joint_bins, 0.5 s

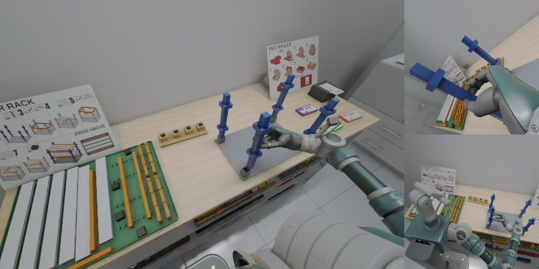R joints 134 128 -138 99 151 -69 -2, 334 -362 1054, 2 100 -3, 100 -2 -8, 15, tips 16 31 124, 24 60 126, 7 61 125, -10 43 56, -22 42 51. Torso joints 749. Base. Head -26 48. Camera 121 -41 1468, 60 -29 -75, -44 -90 0

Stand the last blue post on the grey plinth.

143 140 121 126 120 121 134 0 128 128 128 128 128 128 128 128 128 128 128 128 128 128 128 128 128 128 128 128 128
